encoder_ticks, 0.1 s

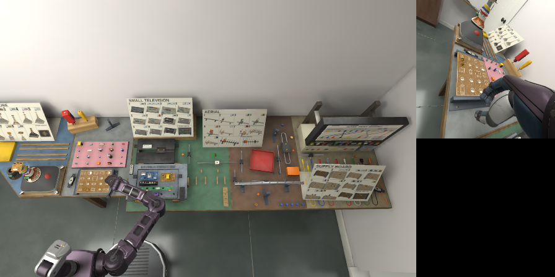R joints 70 35 -84 101 62 -51 19, 509 -4 887, -1 2 -100, 64 77 1, 22, tips 13 22 104, 20 57 105, 5 57 105, -9 34 56, -18 33 50. Torso joints 665. Base. Camera 49 -557 2472, 43 -2 -90, -3 -100 1
2842,2442,1091,3192,2751,1466,2269,22,13,22,104,20,57,105,5,57,105,-9,34,56,-18,33,50,665,0,0,2048

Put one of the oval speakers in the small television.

2860,2307,1083,3038,2885,1486,2055,21,13,22,104,20,56,105,5,56,105,-9,34,56,-18,32,50,665,0,0,2048
